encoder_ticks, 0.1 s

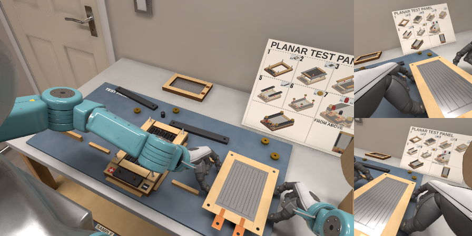R joints 72 91 -84 109 101 -26 21, 463 -383 32, 2 50 -87, 100 -8 -2, 36, tips 15 8 124, 21 85 126, 5 34 79. L joints 81 -9 -93 87 29 -72 119, 462 -215 32, 2 -50 -86, -100 -8 2, 37, tips 14 -8 124, 21 -85 125, 6 -34 78. Torso joints 267. Base. Camera 64 -313 614, 66 35 -67, 47 -88 0
2866,3084,1087,3286,3197,1756,2285,36,15,8,124,21,85,126,5,34,79,2967,1950,988,3034,2377,1227,3398,37,14,-8,124,21,-85,125,6,-34,78,267,0,0,2048

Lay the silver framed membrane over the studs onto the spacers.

2873,3091,1098,3299,3184,1741,2307,36,15,8,124,21,86,125,5,34,78,2973,1944,1000,3033,2386,1218,3390,36,16,-9,125,21,-85,125,6,-34,78,268,0,0,2048
